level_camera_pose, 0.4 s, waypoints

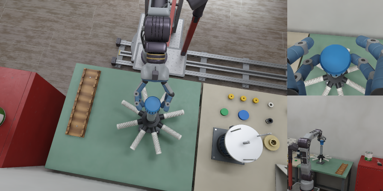R 30 675 180, -5 57 -82, -100 -1 5, 72, tips 18 -44 146, 18 44 147, -18 34 147, -18 -34 147. Base. Camera 1804, 0 95 30, 100 0 0
R507669295495557418400499505072t500500500i500500500m500500500r500500500 B500500500

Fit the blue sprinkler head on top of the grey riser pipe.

R508672295496558418400499505071i500499500m500478495r500521495
